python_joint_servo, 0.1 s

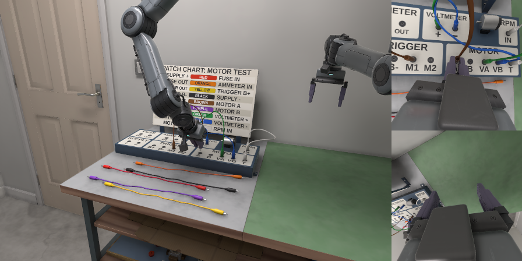R joints -2 4 -31 107 13 -103 18, 369 -78 1121, 0 2 -100, 1 -100 -2, 94. L joints -23 50 -84 89 64 -19 57, 77 322 952, 64 5 -76, 7 -100 0, 10. Torso joints 771. Base. Camera -732 -156 1353, 80 49 -34, 52 -85 1
right.servo_j([-0.038, 0.062, -0.533, 1.876, 0.219, -1.802, 0.308])
right.gripper.move(0.094)
left.servo_j([-0.395, 0.867, -1.474, 1.555, 1.124, -0.331, 0.987])
left.gripper.move(0.010)
torso.move(0.771)
base.move(0.000, 0.000, 0.000)

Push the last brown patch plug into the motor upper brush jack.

left.servo_j([-0.392, 0.860, -1.471, 1.541, 1.116, -0.329, 0.994])
left.gripper.move(0.000)
